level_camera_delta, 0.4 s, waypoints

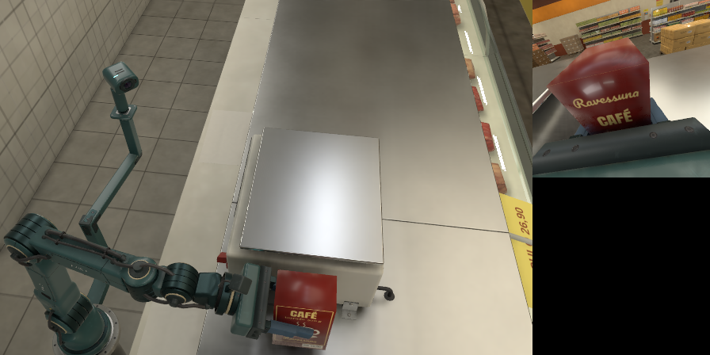R 70 738 338, 96 27 -11, -11 0 -99, 60. Camera 857, 0 75 66, 100 0 0

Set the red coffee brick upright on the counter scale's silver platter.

R450352507500499499490
